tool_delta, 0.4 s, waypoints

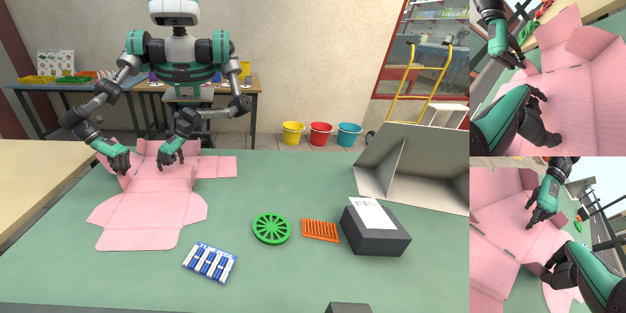R -399 452 612, -1 99 -17, 100 1 2, 0, tips 15 38 125, 17 53 126, 7 44 74, -10 40 66, -21 39 59. L -259 500 731, 0 100 0, 80 0 60, 50, tips 15 -3 124, 15 -92 125, 6 -44 73, -9 -40 65, -22 -39 59. Base. Camera 1297, 0 53 85, 100 -1 0

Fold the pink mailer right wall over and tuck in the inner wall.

R503501498500499500501t502521492i503479491m500500497r500500497l501500496 L499504517498500500502t500502500i501501501m500500499r500500499l500500500 B500500500
